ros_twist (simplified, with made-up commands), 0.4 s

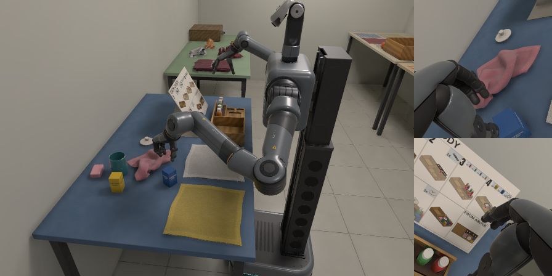R 372 -479 265, 0 0 -100, 100 0 0, 96, tips 17 -13 122, 29 106 123, 6 107 125, -18 107 121. L 496 260 148, 0 -1 -100, -86 51 -1, 41, tips 17 -18 124, 26 -76 125, 6 -76 124, -13 -40 66. Base. Camera 162 1128 789, 16 -84 -52, -98 -19 -1

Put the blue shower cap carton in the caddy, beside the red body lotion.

right_twist: {linear: {x: 0.000, y: 0.000, z: 0.000}, angular: {x: 0.00, y: 0.00, z: 0.00}}
right_gripper: {position: 0.096}
right_thumb: {thumb_x: 0.000, thumb_y: 0.000, thumb_z: 0.000}
right_index: {index_x: 0.000, index_y: 0.000, index_z: 0.000}
right_middle: {middle_x: 0.000, middle_y: 0.000, middle_z: 0.000}
right_ring: {ring_x: 0.000, ring_y: 0.000, ring_z: 0.000}
left_twist: {linear: {x: -0.004, y: -0.001, z: -0.031}, angular: {x: 0.00, y: 0.00, z: 0.00}}
left_gripper: {position: 0.062}
left_thumb: {thumb_x: 0.000, thumb_y: 0.015, thumb_z: 0.000}
left_index: {index_x: 0.000, index_y: -0.018, index_z: 0.000}
left_middle: {middle_x: 0.000, middle_y: -0.015, middle_z: 0.000}
left_ring: {ring_x: 0.000, ring_y: 0.000, ring_z: 0.000}
cmd_vel: {linear: {x: 0.000, y: 0.000}, angular: {z: 0.000}}
